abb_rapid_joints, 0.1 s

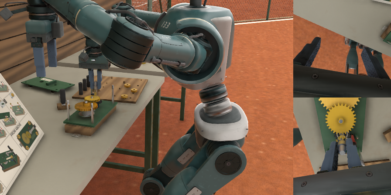R joints 95 34 -96 116 -88 86 -6, 382 -94 129, 0 -1 -100, 100 -4 0, 17. L joints 119 62 -93 101 -72 109 -139, 417 322 317, 0 0 -100, 0 -100 0, 80. Torso joints 348. Base. Camera 118 1154 559, 5 -93 -35, -100 -6 2
T_ROB_R: MoveAbsJ [94.9,33.6,-96.5,115.5,-88.0,85.6,-6.4], vmax, fine, tool0;
T_ROB_R: g_MoveTo 17.1;
T_ROB_L: MoveAbsJ [118.7,62.0,-92.9,100.6,-71.9,109.4,-138.5], vmax, fine, tool0;
T_ROB_L: g_MoveTo 80.0;
Set_torso [347.6];
Set_base [0.0,0.0,0.0];

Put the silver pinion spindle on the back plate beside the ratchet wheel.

T_ROB_R: MoveAbsJ [93.7,33.6,-97.3,115.5,-89.4,84.7,-6.3], vmax, fine, tool0;
T_ROB_R: g_MoveTo 0.0;
Set_base [-0.1,0.0,0.0];
